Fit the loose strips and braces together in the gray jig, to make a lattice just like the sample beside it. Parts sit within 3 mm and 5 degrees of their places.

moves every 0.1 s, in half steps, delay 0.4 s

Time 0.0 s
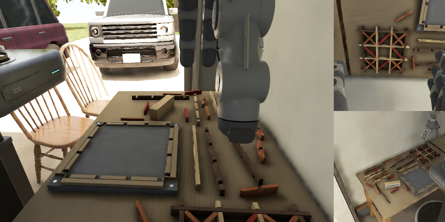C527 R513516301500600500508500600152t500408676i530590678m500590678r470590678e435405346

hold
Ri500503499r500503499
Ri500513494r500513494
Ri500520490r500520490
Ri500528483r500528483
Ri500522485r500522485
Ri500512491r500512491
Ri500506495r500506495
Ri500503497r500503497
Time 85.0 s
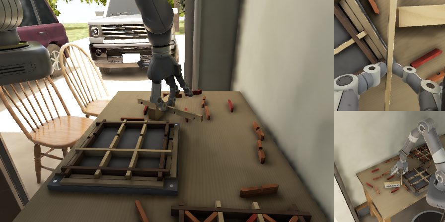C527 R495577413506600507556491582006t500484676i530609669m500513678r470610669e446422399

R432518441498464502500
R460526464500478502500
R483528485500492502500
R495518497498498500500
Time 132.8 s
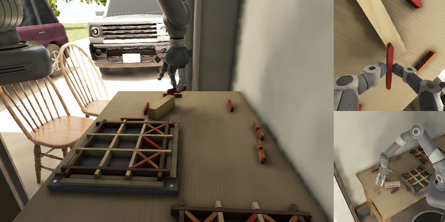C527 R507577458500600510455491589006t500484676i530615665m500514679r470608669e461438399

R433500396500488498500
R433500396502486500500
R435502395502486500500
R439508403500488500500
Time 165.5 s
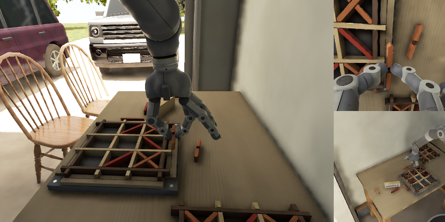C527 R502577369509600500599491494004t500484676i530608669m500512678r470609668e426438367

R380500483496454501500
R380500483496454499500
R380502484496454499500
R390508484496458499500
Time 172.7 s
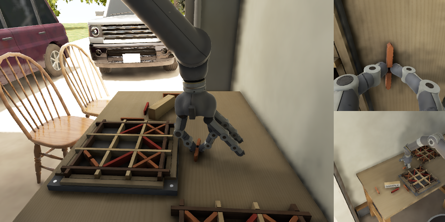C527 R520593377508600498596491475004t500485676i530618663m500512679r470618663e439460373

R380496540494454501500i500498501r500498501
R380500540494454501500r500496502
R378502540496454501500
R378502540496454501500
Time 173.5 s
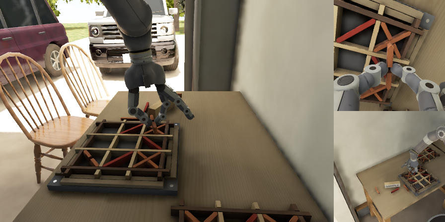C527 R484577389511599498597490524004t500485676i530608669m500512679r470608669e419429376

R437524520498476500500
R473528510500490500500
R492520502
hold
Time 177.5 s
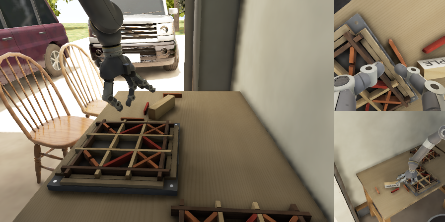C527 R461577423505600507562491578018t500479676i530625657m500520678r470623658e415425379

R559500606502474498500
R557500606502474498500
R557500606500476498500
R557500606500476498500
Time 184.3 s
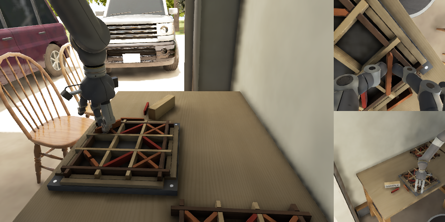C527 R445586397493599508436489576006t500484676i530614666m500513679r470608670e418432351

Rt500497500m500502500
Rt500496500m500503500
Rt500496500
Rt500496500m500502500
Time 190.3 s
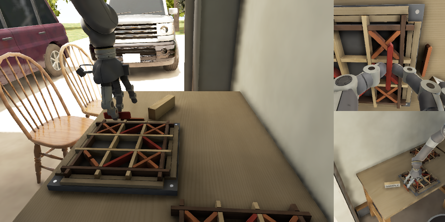C527 R455577401505600493520506598006t500484676i530608669m500513678r470608669e414424373

R486524462498536500500
R494528483498516500500
R499518496
R500506500
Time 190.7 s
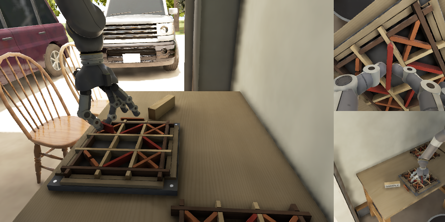C527 R449578385502600491568505573006t500484676i530608669m500513678r470608669e409420371

hold
hold
R500502500504500499500
R500502498506500499500
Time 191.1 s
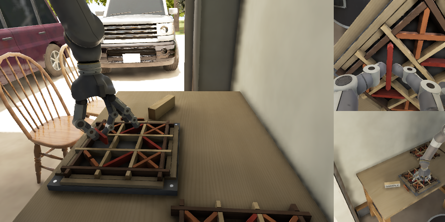C527 R448583381500599490577506564006t500484676i530608669m500513678r470608669e412423372

R499504496504500501500
R500506498504500501500
R500508500
R498510500
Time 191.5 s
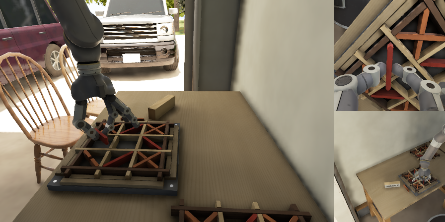C527 R448583381501600491576505564006t500484676i530608669m500513678r470608669e412423372

R497508503
R495504505
R497502503505500503500
R500504500508500509500
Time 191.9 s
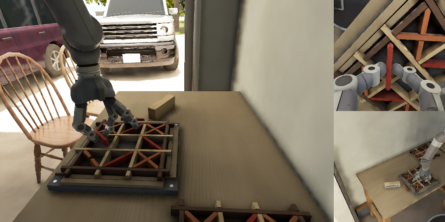C527 R448585381501600494576504565006t500484676i530608669m500513678r470608669e413424369

R502506498508500509500
R502506498508500507500
R502508500
R502512498502500502500
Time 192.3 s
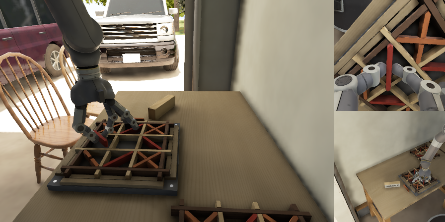C527 R447586382499600496576504565006t500484676i530608669m500513678r470608669e414425368

R502516498
R500514500m500496498
R500508500t500501500m500499500
R500504500t500499500m500501500
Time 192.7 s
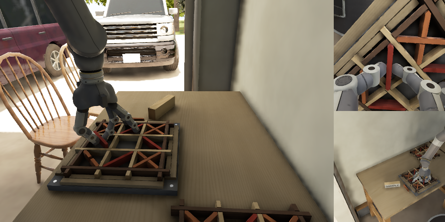C527 R447587381495600500576504565006t500484676i530608669m500513678r470608669e416428361

R500502500t500498500m500502500
Rt500496500m500503500
Rm500503500
Rt500498500
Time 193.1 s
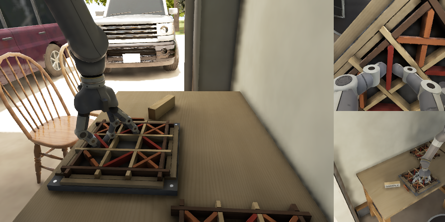C527 R447590381494600500576504565007t500483676i530608669m500514678r470608669e418430360

hold
R500494500
R500488500
R500482500i500505497m500501500r500505497
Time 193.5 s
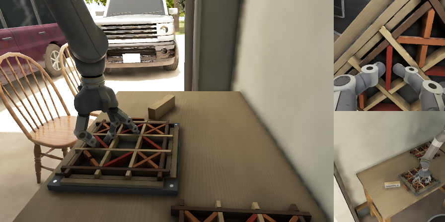C527 R447590381495600500576504565014t500480676i530608669m500517678r470608669e418430361

R500480498i500511493r500510493
Ri500512492r500513491
R498496500i500510492r500511492
Ri500506494r500507494
Ri500505496r500503497
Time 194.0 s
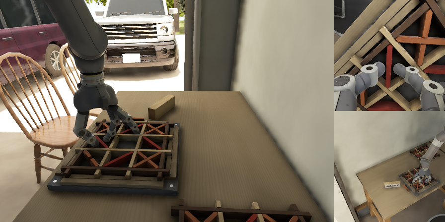C527 R447588381495600500576504565015t500480676i530609669m500518679r470609669e417428360

Rt500496500m500503499r500503497
R500494500t500488500m500512499r500503497
R500484502t500480500m500520500r500505496
R501468504500502500500t500474500m500525500
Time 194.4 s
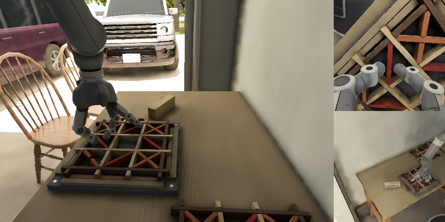C527 R447586381495600500576504565015t500480676i530620661m500518679r470622659e415427360

R504458509500506500500t500472500m500527500
R511466532500516498500t500471500i500501499m500527500r500501499e482482510
R520480555500526498500
R525492568500532498500
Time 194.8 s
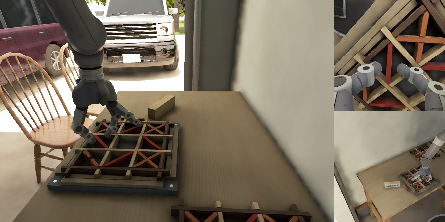C527 R447584381495600500576504565035t500471676i530624658m500528678r470621660e414426359

R525498570500534498500
R523500569501534496500i500502498
R523500569501534496500m500501500
R523500569500534498500
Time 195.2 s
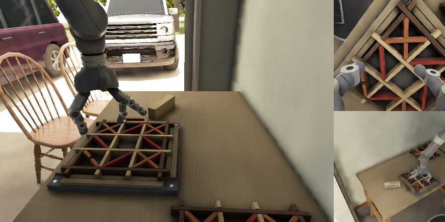C527 R450577388496600501583503555097t500440677i530623658m500559678r470625657e410422362

R525500568500534498500
R525498570499534496500
R525500568499532496500
R522508565499530496500
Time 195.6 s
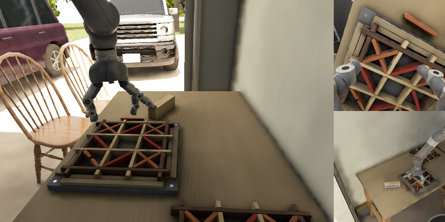C527 R455577403498600502595501531105t500435676i530623659m500563678r470625657e413424374

R518516556500526498500
R512524538500518498500
R507530521500510498500
R504526509
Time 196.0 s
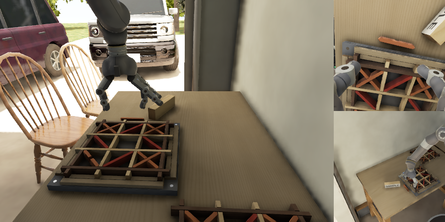C527 R460577417500600501600500508105t500435676i530623659m500563678r470625657e415426386

R502516502
hold
hold
R500500500
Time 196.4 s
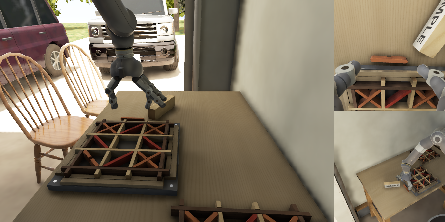C527 R464582428501600500599499489105t500435676i530623659m500563678r470625657e418431395

hold
R500502498t500501500i500502498m500499500
R498512492500502500500i500503497
R499526486
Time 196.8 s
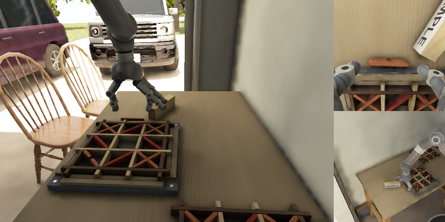C527 R464584428502600500599498489105t500435676i530623659m500563678r470625657e419433396

R499538488
R499540494
R500530500
R500518500t500504500i500502498m500496500
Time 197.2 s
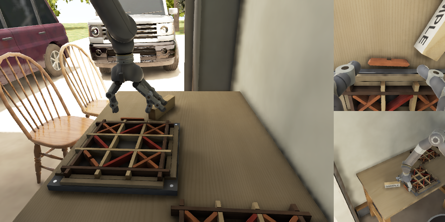C527 R464586427502600500599498488104t500435676i530622659m500563678r470625657e420433396

hold
R500502498t500504500m500495500
R500502500t500503500i500503497m500495500
Rm500495500
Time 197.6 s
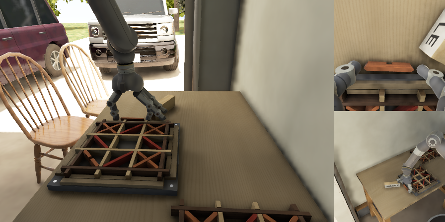C527 R464593426501600500599499489104t500435676i530622659m500563678r470625657e424438397

Rt500502500m500495500
Rt500503500m500500499
Rt500501500i500503497m500497500r500499501
Rt500503500i500499500m500494500r500495505
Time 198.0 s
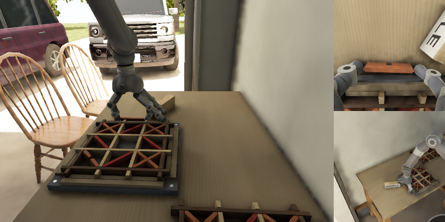C527 R464595426502600500599498488095t500439676i530621660m500557678r470625657e424439398

Ri500497503r500493506
Rt500504500i500496503m500493500r500492506
Rt500505500i500497502r500495504
Ri500497502r500496503
Ri500495504
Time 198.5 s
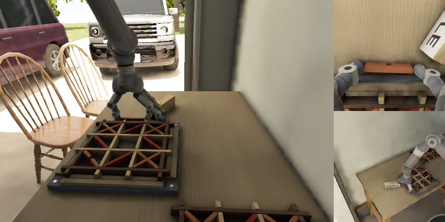C527 R464595426502600500599498488092t500439676i530620661m500555678r470624658e424439398

R498500500i500494504m500493500r500497502
R498482500i500496503e498490482
R495460503i500499500e487474476
R481430508500500502500i500499501e463452481
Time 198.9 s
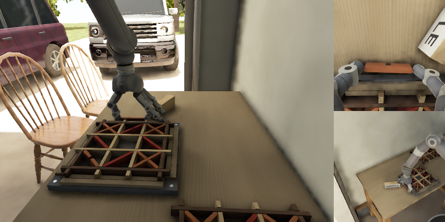C527 R464594426503600500599497488091t500440676i530615665m500554678r470617664e424439398

R459414519498500502500e443438490
R427440534496500501500e440448515
R405486545i500501499
R422536537496500501500i500503497
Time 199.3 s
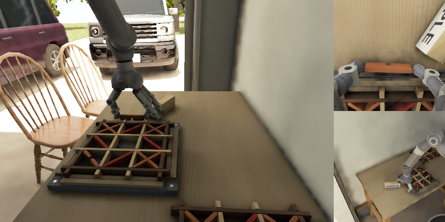C527 R464591426503600500599497489091t500440676i530610668m500554678r470611668e422436396

R454566522
R479568508i500498501
R494552501t500503500m500495500r500504497
R500534500t500501500i500498501m500498500r500501499
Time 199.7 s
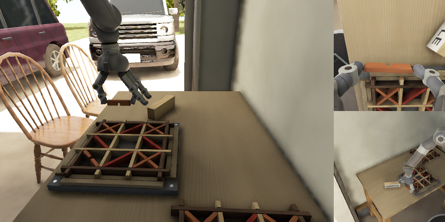C527 R449578433502600498599497488091t500440676i530610669m500554678r470609670e410425399

R500520500t500499500i500501499m500501500r500501500
R500510500t500498500m500502500
R500500500t500496500m500503500
R500492500t500495500m500504500r500501500
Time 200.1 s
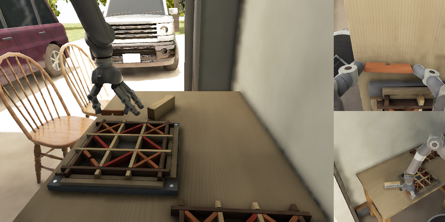C527 R443592436502600497599498488091t500440676i530610668m500554678r470609670e413432409

R500482500t500494500i500507495m500508500r500508494
R500470500t500497500i500510493r500511492
R500460500i500510493r500511491
R500464500i500507494r500509493
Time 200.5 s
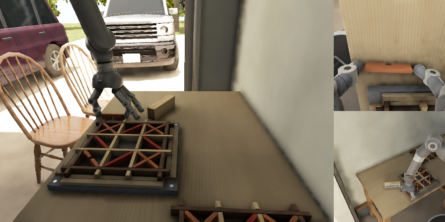C527 R443594436502600497599498488095t500438676i530611667m500556678r470609670e414434410

R500474498i500504496r500508493
R500486500i500502498r500505496
Ri500503497r500505496
Ri500503497
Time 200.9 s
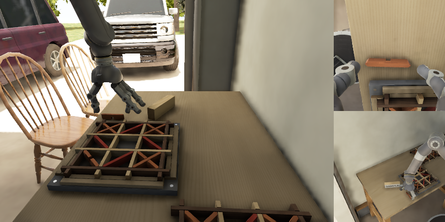C527 R443588436502600497599498488106t500434676i530620661m500563678r470616664e411430407

R500500500i500505496
R500496500t500504500m500496500r500502498
R500484500t500512500m500488500
R500474500500496500500m500488500
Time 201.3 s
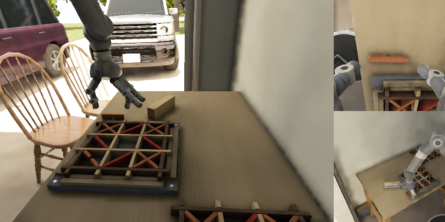C527 R443584436502600497599498488107t500434676i530620661m500564678r470623659e409427406

R496468501500480500500t500509500m500488500
R494470499500462498500t500505500m500488500
R492480500502448498500t500504500m500488500
R490494500502440498500t500505500m500488500
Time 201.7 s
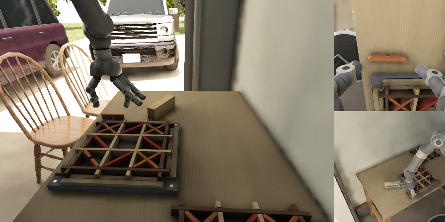C527 R443582436502600497599498489094t500440676i530623659m500557678r470622659e409426405

R492500500502438498500t500510500m500488500
R489502498502438500500t500511500m500488500e512500471
R489500498502438500500t500512500m500488500e516500468
R490500500502438500500t500512500m500488500e512502471
